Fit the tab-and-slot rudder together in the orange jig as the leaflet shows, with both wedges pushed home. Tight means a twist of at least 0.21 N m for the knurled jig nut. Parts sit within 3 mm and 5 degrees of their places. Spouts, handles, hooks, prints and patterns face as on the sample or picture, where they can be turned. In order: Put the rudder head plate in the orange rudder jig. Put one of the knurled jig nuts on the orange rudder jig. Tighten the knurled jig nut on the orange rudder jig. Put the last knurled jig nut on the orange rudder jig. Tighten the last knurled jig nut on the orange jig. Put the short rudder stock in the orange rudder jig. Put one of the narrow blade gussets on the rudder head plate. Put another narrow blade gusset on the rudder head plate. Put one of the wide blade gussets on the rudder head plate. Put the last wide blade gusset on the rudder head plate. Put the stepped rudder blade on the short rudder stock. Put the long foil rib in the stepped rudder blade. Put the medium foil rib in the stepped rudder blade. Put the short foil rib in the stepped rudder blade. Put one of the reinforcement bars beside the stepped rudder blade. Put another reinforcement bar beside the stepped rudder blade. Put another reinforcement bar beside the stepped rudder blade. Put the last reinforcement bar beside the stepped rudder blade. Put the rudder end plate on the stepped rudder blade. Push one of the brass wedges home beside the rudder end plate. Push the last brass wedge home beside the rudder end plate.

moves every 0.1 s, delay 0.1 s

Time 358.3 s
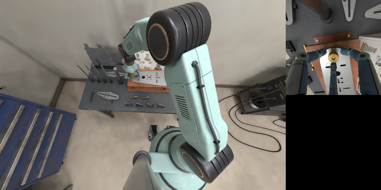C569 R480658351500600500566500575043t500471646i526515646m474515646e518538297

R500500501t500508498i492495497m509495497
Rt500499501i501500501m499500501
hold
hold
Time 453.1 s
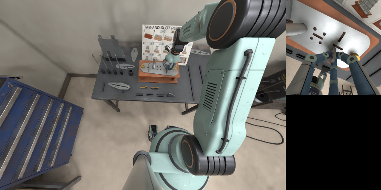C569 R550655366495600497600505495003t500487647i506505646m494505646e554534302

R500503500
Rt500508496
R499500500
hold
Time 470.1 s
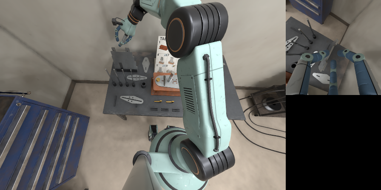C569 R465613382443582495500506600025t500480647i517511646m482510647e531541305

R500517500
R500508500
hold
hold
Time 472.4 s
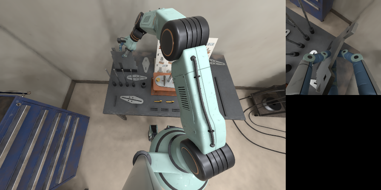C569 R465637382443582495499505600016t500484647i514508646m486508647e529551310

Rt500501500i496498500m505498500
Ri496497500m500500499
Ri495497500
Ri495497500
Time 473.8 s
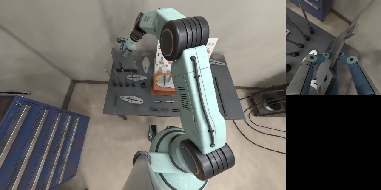C569 R465637382443582495499505600001t500489646i503505645m494505643e529550310

R501497500
R501494500
R501491500
R501488500
R501485499
R501484499
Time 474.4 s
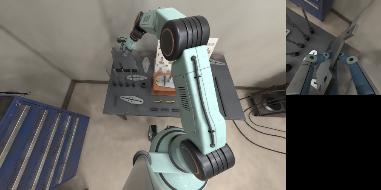C569 R465636382443582495499505600001t500489646i503505645m493505644e529550309

R501486499
R503483500
R503485499
R503489499499500501500
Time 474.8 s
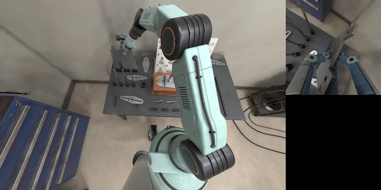C569 R465632382443582495499505600001t500489646i503505645m493505644e529548309

hold
hold
hold
hold
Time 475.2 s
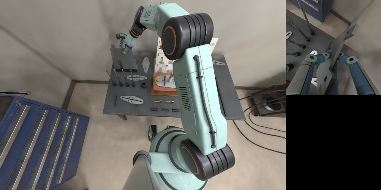C569 R465631382442582495499506600001t500489646i503505645m494505644e530548309

hold
hold
R503494497
hold
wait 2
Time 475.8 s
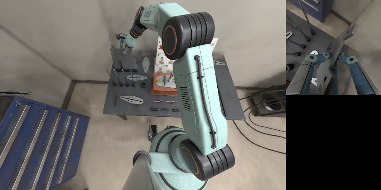C569 R465631382442582495499506600001t500489646i503505645m494505644e530547308

R502492499
R502488498
R503484498
R504482498
R505478498
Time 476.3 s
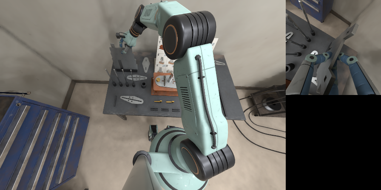C569 R465628381442582495499506600001t500489646i503505645m494505644e530546308

R507474497
R511469495
R514467493
R516463492
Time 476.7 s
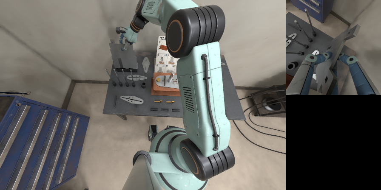C569 R468620381442582495499506600001t500489646i503505645m493505644e532542305

R519461491
R521459491
R523459490
R525459489
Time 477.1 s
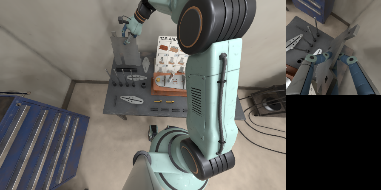C569 R475606378442582495499505600001t500489646i503505645m493505644e537533299

R527459489
R529462488
R531466486
R533470485
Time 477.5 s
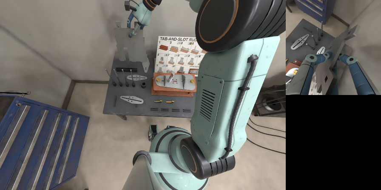C569 R486590373442582495499506600001t500489646i503505645m493505644e542525292

R535475484
R538480484
R540484483
R541489483
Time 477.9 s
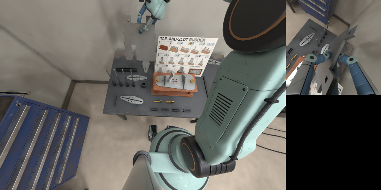C569 R500581367442581495499506600001t500489646i503505645m493505644e549518284

R542492482
R543493482
R542494482
R542495482
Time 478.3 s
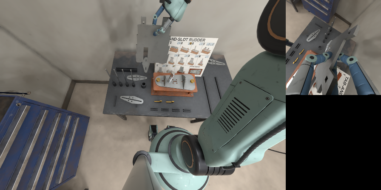C569 R518579360442581495499506600001t500489646i503505645m493505644e554513276

R542495482
R543495482
R542495482
R540496483
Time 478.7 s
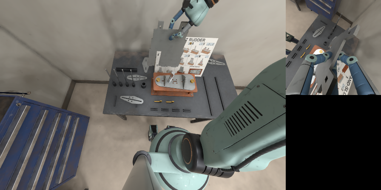C569 R536579352442581495499506600001t500489646i503505645m493505644e559510271

R538496484
R535496485
R531497486
R525498489
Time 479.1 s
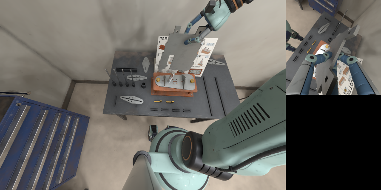C569 R552579346442581495499506600001t500489646i503505645m493505644e562509267

R520498491
R515499494
R510499496
R506499497
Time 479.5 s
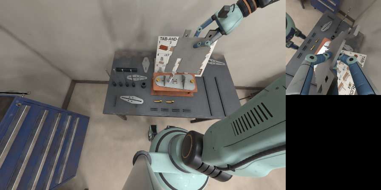C569 R561580342442581495499506600001t500489646i503505645m493505644e564509267

R504498498
hold
hold
R501495499
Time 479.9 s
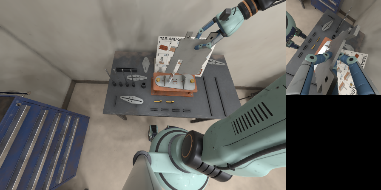C569 R563582341442581495499506600001t500489646i503505645m493505644e564509267

hold
hold
hold
hold
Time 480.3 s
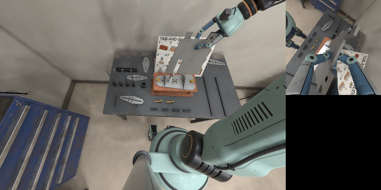C569 R563582341442581495499506600001t500489646i503505645m493505644e564509267

R501496499501500500500
R500497498502500500500
R500496498503500500500
R500496498
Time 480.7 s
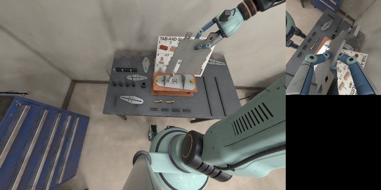C569 R562582341442582496499504600001t500489646i503505645m493505644e564509266

R500496499502500500500
R501496499502499500500
hold
R501496498501500500500
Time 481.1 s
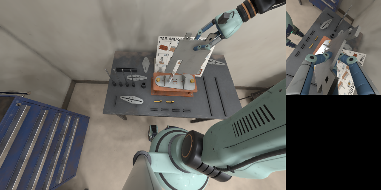C569 R562583341443582499499501600001t500489646i502505645m493505644e563508265

hold
hold
hold
hold
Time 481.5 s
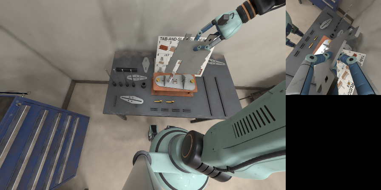C569 R562583341443582500499500600001t500489646i502505645m493505644e563508264

hold
R501495501500499500500
R502496503
R502496503500499500500
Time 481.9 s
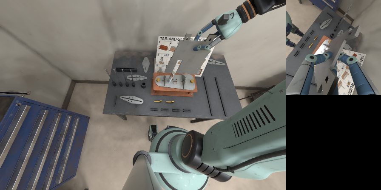C569 R562583341443582499498499600001t500489646i502505645m493505644e563508265

R502496502
R501495501500499500500
R501495501
hold
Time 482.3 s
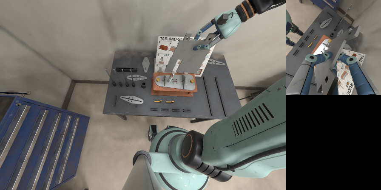C569 R562584343443582499497499600001t500489646i502505645m493505644e564509266

hold
hold
hold
R502497499
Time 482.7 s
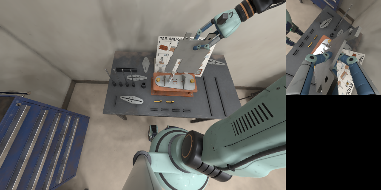C569 R562584343443582499496499600001t500489646i502505645m493505644e564509266

R502498499
R501499499
R501499499499500501500
R501498499
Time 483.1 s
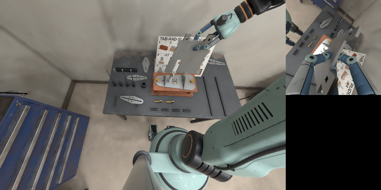C569 R562585343443582499496499600001t500489646i502505645m493505644e564509267

R502498499
R501498498
R501498498
hold
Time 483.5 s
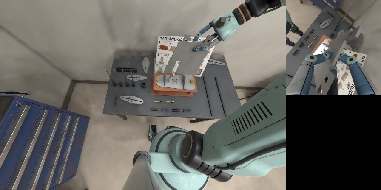C569 R562586343442582498496500600001t500489646i502505645m493505644e564510267

hold
hold
R501496497501499500500
R501498495502499499500
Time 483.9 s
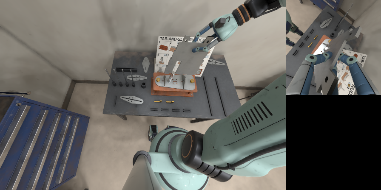C569 R562587343442582498496500600001t500489646i502505645m493504644e564510267

R501499495
R500500496502500500500
R501504498
R501508498
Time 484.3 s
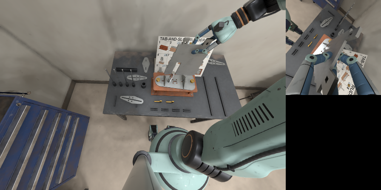C569 R562589341443582500496497600001t500489646i502505645m493504644e564509266

R501510499
R501509499
R502506499
R501503499
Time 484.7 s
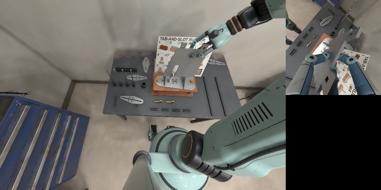C569 R562594341443582500495496600001t500489646i502505645m493504644e564509267

R501499499
hold
hold
hold
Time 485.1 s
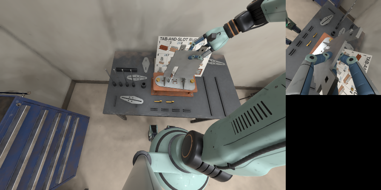C569 R562597341443582500495496600001t500489646i502505645m493504644e565510268

hold
hold
R501494500
hold
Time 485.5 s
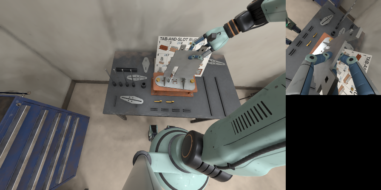C569 R562597341443582500495496600001t500489646i502505645m493504644e565510268

hold
hold
R501496500500499500500
R501498500
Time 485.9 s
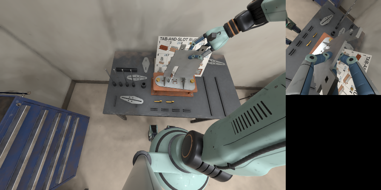C569 R562597341443582500495496600001t500489646i502505645m493504644e565510268

R501498501499499500500
R501497500
R501497500500499500500
hold
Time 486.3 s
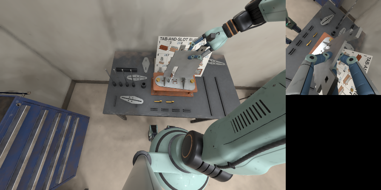C569 R562598342443582499494497600001t500489646i502505645m493504644e565510269

hold
hold
R502497500
R502498500
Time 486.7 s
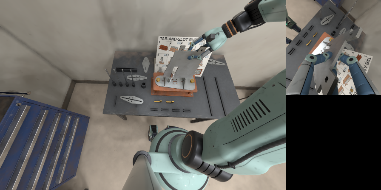C569 R562598342443582499493496600001t500489646i502505645m493504644e565511269

R501499499
R501498499
R501498499
R502498500
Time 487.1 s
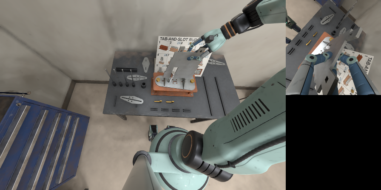C569 R562600342443582499493496600001t500489646i502505645m493504644e565511270

R502498500
R501497499
R501496499
hold
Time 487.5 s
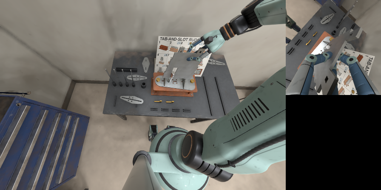C569 R562601342443582499493497600001t500489646i502505645m493504644e566511271

hold
R501498498
R501502497
R501505497501500501500
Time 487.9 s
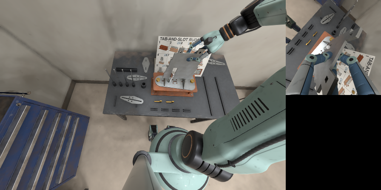C569 R562602342443582499493496600001t500489646i502505645m493504644e566511271

R501507497i468478462
R501507497501500500500
R502506497
R501504497500500500500
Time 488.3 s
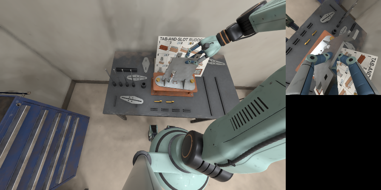C569 R562607341443582501493494600000t500490645i501505644m494504643e566512271

R501502498
R501498499500500500500
hold
hold
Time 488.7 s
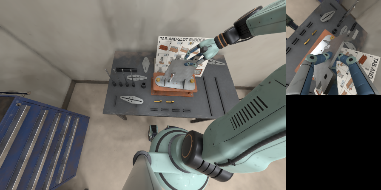C569 R562609341443582501493494600000t500489646i501505644m493504644e567512272

R501495498m534481465
R501497498
R501500499
R501501499
R502501499
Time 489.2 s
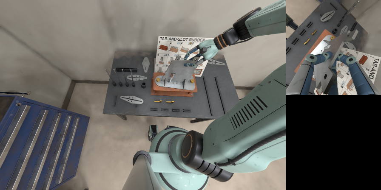C569 R562611341443582501493494600000t500489646i501505644m492504644e567512273

R502500499
R501502499
R501504499
R502495500
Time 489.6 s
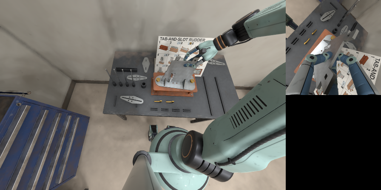C569 R562612341443582502493493600000t500489646i502505644m493504644e567513274

R501495500
hold
hold
hold
hold
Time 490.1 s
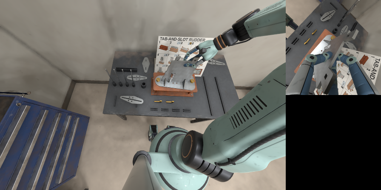C569 R562611341443582501493494600000t500489646i501505644m493504644e567513273

hold
R501495499
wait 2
R500500499t500529478i470479466m532482469
Rt500514492i484489488m517491489
Rt500499500i501500500m499500500
Rt500498500i503501500m496501500
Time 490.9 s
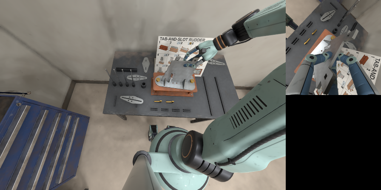C569 R562611341443582501493494600001t500488646i502505645m492504644e567513273

Rt500496500i505502500m495502500
R500500500t500493499i512505500m493504500
Rt500492500i515505501m493504502
Rt500496500
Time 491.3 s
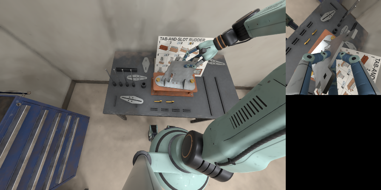C569 R562611341443582501493494600015t500482646i509508645m486507644e567513273

Ri506501502m497502502
hold
hold
Rm500501500
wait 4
R500501501
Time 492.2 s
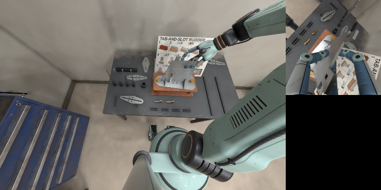C569 R562611341443582501493494600025t500479646i518511647m482510647e567513273

hold
hold
hold
R500492500
R500483500
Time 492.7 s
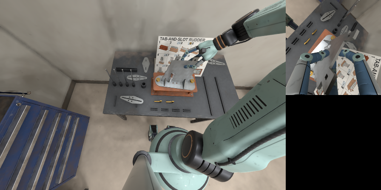C569 R562612341443582501493494600025t500479646i518511647m482510647e567513274

R500476499
R500472499
R500470500
R500472500
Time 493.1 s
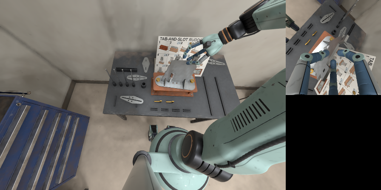C569 R562602341443582501494494600025t500479646i518510647m482510647e565511270

R500478500
R500485500
R500493500
R500498500
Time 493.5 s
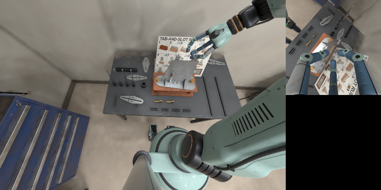C569 R562592341443582501494494600025t500479646i518510647m482510647e564509266

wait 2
B500499500
B501494500
B503488500
B504482500
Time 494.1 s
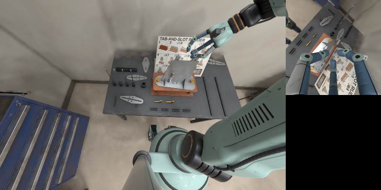C569 R562592341443582501494494600025t500479646i518510647m482510647e565509266

B505476500
B506471500
B507468500
B507466500
